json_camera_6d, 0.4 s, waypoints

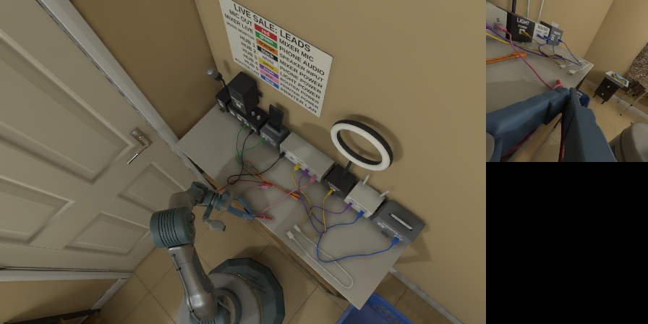R 38 224 1175, 92 39 -6, -38 83 -40, 0. Base. Camera 2046, -14 -37 -92
{"arm": {"position": [0.038, 0.224, 1.175], "rotation": [0.110, -0.391, -0.914, -0.377, 0.834, -0.403], "gripper": 0.000}, "base": [0.000, 0.000, 0.000]}

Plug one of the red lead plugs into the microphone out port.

{"arm": {"position": [0.036, 0.218, 1.147], "rotation": [0.394, -0.308, -0.866, -0.276, 0.859, -0.431], "gripper": 0.000}, "base": [0.000, 0.000, 0.000]}
